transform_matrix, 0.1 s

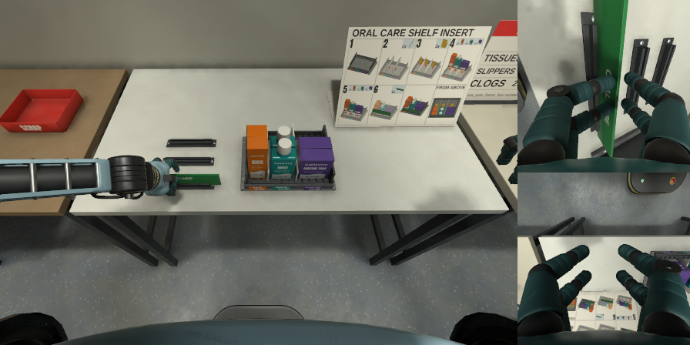R 344 -437 1155, 0 1 -100, -1 100 1, 32, tips 18 -24 131, 19 24 131, -19 24 131, -19 -24 131. L 477 251 895, 48 0 -88, 88 0 48, 10, tips 19 31 131, 19 5 121, -19 4 122, -19 31 131. Base. Head 0 57. Camera 123 -1 1482, 54 0 -84, 0 -100 0
right matrix: -1.000 -0.010 0.005 0.344 -0.010 1.000 0.006 -0.437 -0.005 0.006 -1.000 1.155; gripper: 0.032; thumb: 0.018 -0.024 0.131; index: 0.019 0.024 0.131; middle: -0.019 0.024 0.131; ring: -0.019 -0.024 0.131
left matrix: -0.005 0.878 0.479 0.477 1.000 0.004 0.002 0.251 -0.001 0.479 -0.878 0.895; gripper: 0.010; thumb: 0.019 0.031 0.131; index: 0.019 0.005 0.121; middle: -0.019 0.004 0.122; ring: -0.019 0.031 0.131
base: 0.000 0.000 0.000
head: 0.000 0.994

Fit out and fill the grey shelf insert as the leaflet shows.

right matrix: -1.000 -0.010 0.005 0.344 -0.010 1.000 0.005 -0.437 -0.005 0.005 -1.000 1.155; middle: -0.019 0.025 0.131
left matrix: -0.004 0.878 0.478 0.477 1.000 0.004 0.001 0.250 -0.001 0.478 -0.878 0.895; gripper: 0.004; thumb: 0.019 0.021 0.131; index: 0.019 0.005 0.122; middle: -0.019 0.005 0.122; ring: -0.019 0.022 0.131
